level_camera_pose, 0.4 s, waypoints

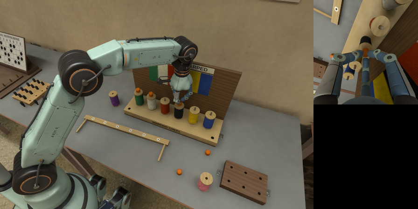R 79 588 551, -1 100 -1, 43 1 90, 12, tips 0 -16 146, 12 7 146, -12 7 146. Base. Camera 753, -3 75 66, 100 4 0
R520647388499600499543501590012t500500500i500500500m500500500 B500500500

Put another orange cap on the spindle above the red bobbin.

R509613394520598498548492588037t500489500i511507501m489506501
